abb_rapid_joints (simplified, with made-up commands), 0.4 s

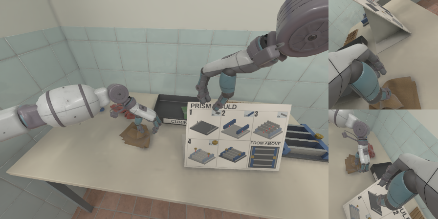R joints 145 59 -102 133 88 -60 39, 555 -106 342, 0 0 -100, 78 63 0, 24, tips 21 35 154, 30 80 155, 6 80 155. L joints 92 54 -77 106 97 -57 -37, 654 137 63, -1 0 -100, -15 99 0, 40, tips 21 -28 153, 30 -88 155, 6 -89 154. Torso joints 460. Base. Head 6 40. Camera 212 8 587, 76 7 -64, 10 -100 0
T_ROB_R: MoveAbsJ [144.6,59.3,-101.9,132.7,88.1,-59.7,38.9], v10, fine, tool0;
T_ROB_R: g_MoveTo 24.4;
T_ROB_R: Set_thumb [21.3,35.3,153.5];
T_ROB_R: Set_index [30.0,80.3,154.6];
T_ROB_R: Set_middle [6.2,79.9,154.6];
T_ROB_L: MoveAbsJ [92.2,53.8,-77.1,106.3,97.1,-57.1,-37.0], v10, fine, tool0;
T_ROB_L: g_MoveTo 40.0;
T_ROB_L: Set_thumb [21.2,-28.0,152.8];
T_ROB_L: Set_index [29.7,-88.2,154.6];
T_ROB_L: Set_middle [6.1,-88.6,154.4];
Set_torso [459.6];
Set_base [0.0,0.0,0.0];
Set_head [5.6,40.1];

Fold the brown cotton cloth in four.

T_ROB_R: g_MoveTo 24.5;
T_ROB_R: Set_thumb [21.3,35.4,153.5];
T_ROB_R: Set_middle [6.2,79.8,154.7];
T_ROB_L: MoveAbsJ [93.6,57.6,-75.9,109.9,92.7,-55.6,-24.7], v100, fine, tool0;
T_ROB_L: g_MoveTo 51.4;
T_ROB_L: Set_thumb [21.2,-22.1,152.8];
T_ROB_L: Set_index [29.7,-94.0,154.6];
T_ROB_L: Set_middle [6.1,-93.0,154.4];
Set_base [0.1,0.0,0.0];
